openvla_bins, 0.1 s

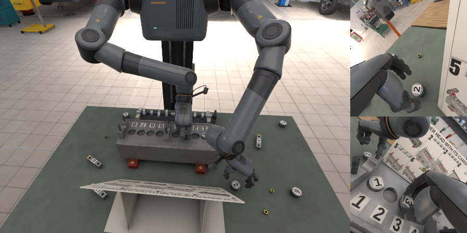R 46 69 750, 1 74 68, -9 68 -73, 28, tips 17 24 123, 25 68 124, 6 68 124, -14 43 56. L 239 244 673, 2 72 69, -93 -23 27, 60, tips 17 -8 123, 27 -85 125, 6 -85 125, -13 -40 66. Base. Camera 704, -2 -72 -69

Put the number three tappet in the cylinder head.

128 128 128 128 128 128 32 128 128 128 128 128 128 128 128 128 128 128 128 128 128 128 128 128 128 159 128 128 128 128 128 128 128 128 128 128 128 128 128 128 128
